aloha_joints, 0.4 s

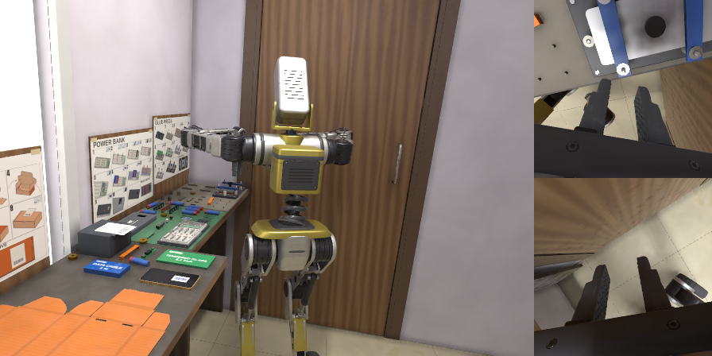R joints 96 31 -96 123 -103 101 -46, 384 -125 124, 28 -27 -92, -68 -74 1, 31. L joints 90 35 -87 94 -90 93 -80, 469 139 122, 0 0 -100, 65 -76 0, 27. Torso joints 366. Base. Camera -1261 397 515, 95 -23 -23, -22 -97 7
[1.566, 0.608, -1.520, 1.644, -1.572, 1.622, -1.405, 0.24, 1.681, 0.533, -1.684, 2.144, -1.801, 1.756, -0.809, 0.28, 0.366, 0.000, 0.000, 0.000]

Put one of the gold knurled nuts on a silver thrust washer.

[1.567, 0.611, -1.520, 1.651, -1.572, 1.622, -1.401, 0.24, 1.683, 0.533, -1.683, 2.149, -1.800, 1.758, -0.805, 0.28, 0.366, -0.033, 0.000, 0.000]
